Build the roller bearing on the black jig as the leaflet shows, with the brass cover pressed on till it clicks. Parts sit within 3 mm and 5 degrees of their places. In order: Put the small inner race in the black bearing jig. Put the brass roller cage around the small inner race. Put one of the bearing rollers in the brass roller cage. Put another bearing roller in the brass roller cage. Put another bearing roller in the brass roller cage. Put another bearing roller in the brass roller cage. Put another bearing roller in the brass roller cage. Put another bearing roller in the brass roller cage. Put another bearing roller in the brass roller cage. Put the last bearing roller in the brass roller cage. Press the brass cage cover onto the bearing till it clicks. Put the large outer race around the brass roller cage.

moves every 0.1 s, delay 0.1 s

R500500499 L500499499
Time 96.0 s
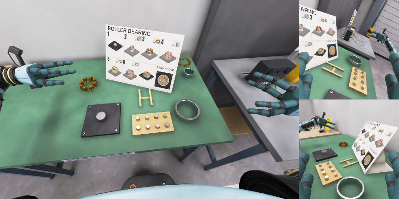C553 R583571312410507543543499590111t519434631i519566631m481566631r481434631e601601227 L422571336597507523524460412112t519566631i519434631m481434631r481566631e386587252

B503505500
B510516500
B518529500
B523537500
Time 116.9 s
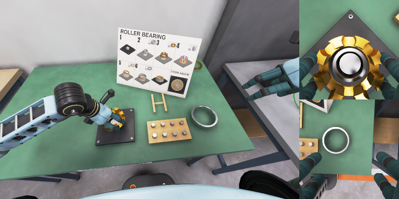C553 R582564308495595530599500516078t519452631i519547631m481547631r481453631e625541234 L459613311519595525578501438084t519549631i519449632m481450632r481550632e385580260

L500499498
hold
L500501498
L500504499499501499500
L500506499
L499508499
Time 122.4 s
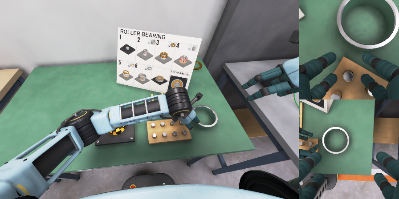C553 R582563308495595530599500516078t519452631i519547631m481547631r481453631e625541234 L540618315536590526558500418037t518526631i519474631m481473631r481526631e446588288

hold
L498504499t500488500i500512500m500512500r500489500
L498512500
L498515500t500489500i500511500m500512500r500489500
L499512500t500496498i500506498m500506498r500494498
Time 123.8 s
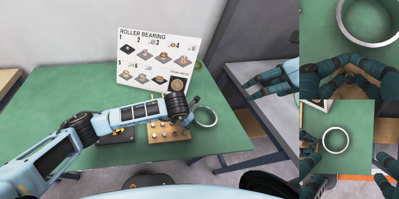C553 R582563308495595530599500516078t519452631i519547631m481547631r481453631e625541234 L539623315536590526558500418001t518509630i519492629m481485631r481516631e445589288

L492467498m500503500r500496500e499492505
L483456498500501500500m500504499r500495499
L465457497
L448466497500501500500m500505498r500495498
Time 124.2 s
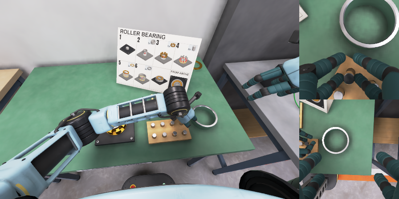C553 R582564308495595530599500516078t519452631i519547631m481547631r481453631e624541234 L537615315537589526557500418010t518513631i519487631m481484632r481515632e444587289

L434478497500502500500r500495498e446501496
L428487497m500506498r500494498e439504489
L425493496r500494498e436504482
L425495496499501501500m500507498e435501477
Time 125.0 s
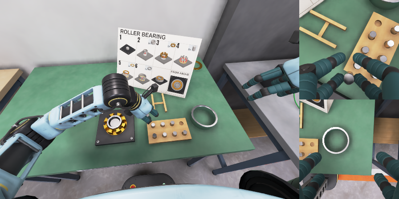C553 R582563308495595530599500516078t519452631i519547631m481547631r481453631e625541234 L496605314538589525555500416010t518513631i519487631m481485632r481515632e408587280

L425505496m500508497r500492497
L425506496500501501500m500509497
L427509496499502501500
L432511496r500491497
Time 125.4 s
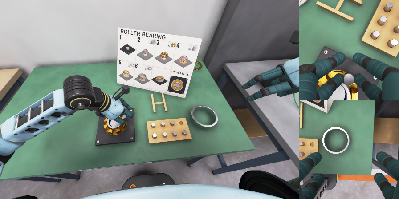C553 R582563308495595530599500516078t519452631i519547631m481547631r481453631e625541234 L470607313539589524554500416010t518513631i519487631m481485632r481515632e384579260

L446513496m500510496
L463513497500501501500
L479513498r500490496
L491513499m500510496
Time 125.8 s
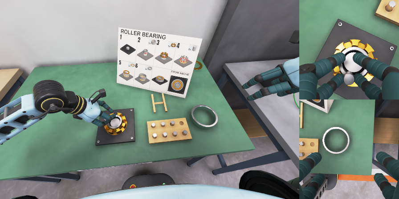C553 R582563308495595530599500516078t519452631i519547631m481547631r481453631e625541234 L454611312539589523552500415010t518513631i519487631m481485631r481515632e377571248

L496514499
L499514499m500511496
L500511499r500489496
L500506499
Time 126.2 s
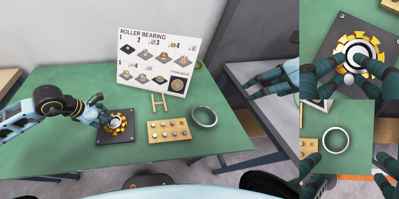C553 R582563308495595530599500516078t519452631i519547631m481547631r481453631e625541234 L452615312538589523552500414010t518513631i519487631m481485631r481515631e376572246

Lm500512496
Lr500489496
Lm500513495r500489496
hold
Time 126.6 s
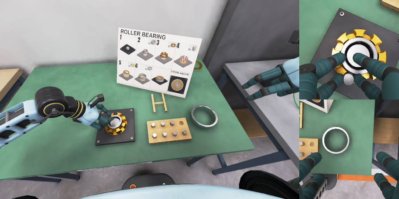C553 R582563308495595530599500516078t519452631i519547631m481547631r481453631e625541234 L452616312538590523552500414010t518513631i519487631m481485632r481514631e376572247

Lt500513500i500488500m500500496r500502497
L500500500t500514500i500486500m500497497r500506498
L502496500m500495497r500508498
L504488499m500494499r500508500
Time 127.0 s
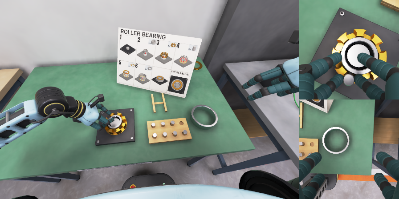C553 R582563308495595530599500516078t519452631i519547631m481547631r481453631e625541234 L452616312538590523552500414031t518524631i519477631m481483629r481517629e376572246

L516483501500499500500i500498500m500492501r500507501
L534481505500498500500m500493502r500505502
L552483508500497500500m500495502
L564486509500497500500r500502501
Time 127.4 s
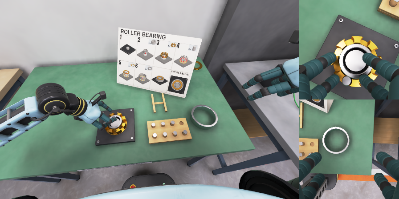C553 R582563308495595531599500516078t519452631i519547631m481547631r481453631e625541234 L459611313538590523553500415037t518527631i519474631m481475630r481525630e381577255

L570489508501497500500
L573492505501497500500
L573494501501497500500
L573496497500497500500
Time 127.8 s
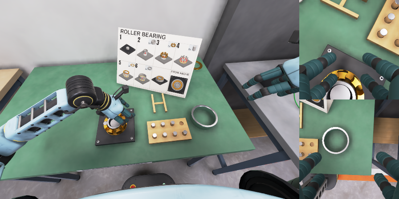C553 R582563308495595530599500516078t519452631i519547631m481547631r481453631e625541234 L477609316537590524555500417037t518527631i519474631m481474631r481526631e393584268

L573497494e565511538
L573499491501497500500e566509531
L573501487501497499500e566507524
L571504484501497499500e565504519
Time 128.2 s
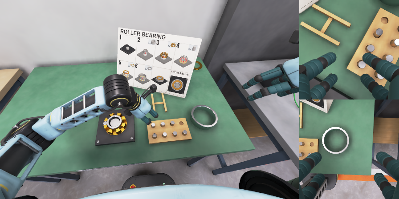C553 R582564308495595530599500516078t519452631i519547631m481547631r481453631e625541234 L504608315535590525558500419037t518527631i519474631m481474631r481526631e419589284

L570505480500497499500e564503513
L569507478500497499500e564501508
L564511477500497499500e559501502
L557517478501497499500e551503497
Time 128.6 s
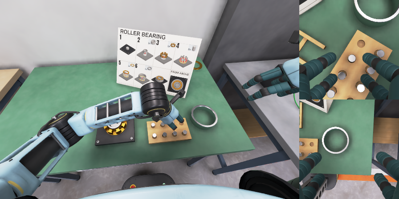C553 R582564308495595530599500516078t519452631i519547631m481547631r481453631e625541234 L526610309534590526561500421037t518527631i519474631m481474631r481526631e439589288

L543522481
L528524487
L514521492500499499500
hold
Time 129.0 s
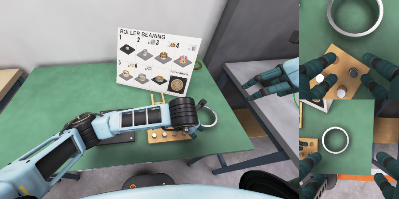C553 R582563308495595530599500516078t519452631i519547631m481547631r481453631e624541234 L540616304533590528563501422037t518527631i519474631m481474631r481526631e449590286

hold
L499502499
hold
hold
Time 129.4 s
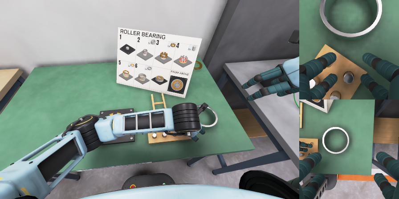C553 R582563308495595530599500516078t519452631i519547631m481547631r481453631e624541234 L541619303534590528563500423037t518527631i519474631m481474631r481526631e449591286

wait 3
L498500499
hold
hold
L499499499
hold
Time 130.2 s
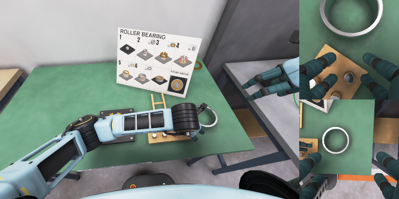C553 R582563308495595530599500516078t519452631i519547631m481547631r481453631e624541234 L541619303534590528563500423037t518527631i519474631m481474631r481526631e449591286

hold
L499507499t500489500i500512500m500511500r500489500
L498514498
L498515498t500489500i500511500m500511500r500489500
L498510498t500497499i500506498m500505499r500495499
Lt500497500i500503500m500503500r500496500
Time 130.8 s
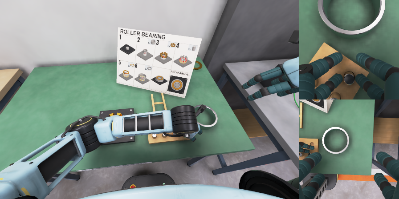C553 R582563308495595530599500516078t519452631i519547631m481547631r481453631e624541234 L541622303534590528563500423016t518516631i519484631m481483631r481517631e448592285

Lt500497499i500506498m500506498r500494498
Lt500492497i500512495m500513495r500487495
Lt500489495i500517492m500519492r500481491
Lm500518492
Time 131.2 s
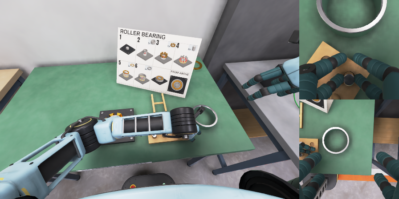C553 R582563308495595530599500516078t519452631i519547631m481547631r481453631e624541234 L540623303534590528563500423005t518511630i519491629m481485631r481515631e447592285

Lt500495498i500508496r500482492
L499495499t500502501i500498501m500508497r500492497
L499488499t500506502i500493503m500503499r500497499
L497475500500497500500t500505502
